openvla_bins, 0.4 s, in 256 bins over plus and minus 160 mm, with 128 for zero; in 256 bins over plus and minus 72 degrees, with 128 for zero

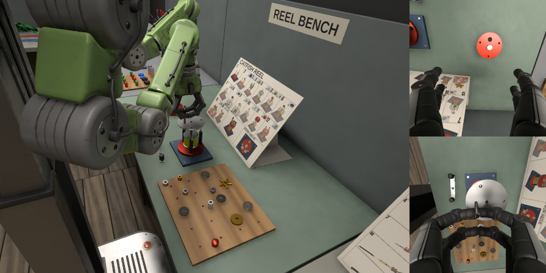R -59 -70 812, -2 79 61, 92 -23 33, 2, tips 18 -10 130, 18 8 130, -18 6 129, -18 -6 129. L -77 -276 1063, -5 82 57, -43 -53 72, 126, tips 18 74 147, 18 -74 147, -18 -74 147, -18 74 147. Base. Camera 588, 6 -82 -57

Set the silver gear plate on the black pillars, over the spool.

128 133 132 129 127 128 0 128 128 128 128 128 128 128 128 128 128 128 128 128 128 128 128 128 128 255 128 128 128 128 128 128 128 128 128 128 128 128 128 128 128
